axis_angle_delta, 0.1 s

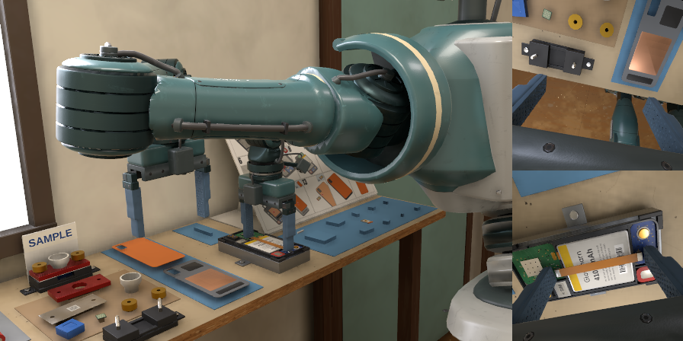R 384 71 39, 0 1 -100, -100 1 0, 101. L 335 322 154, 0 0 -100, 0 -100 0, 110. Base. Camera -340 779 415, 71 -67 -23, -69 -72 -4

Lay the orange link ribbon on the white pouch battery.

right position: 0.0 0.0 0.3
left position: 0.0 0.0 0.0
base: 0.0 0.0 0.0
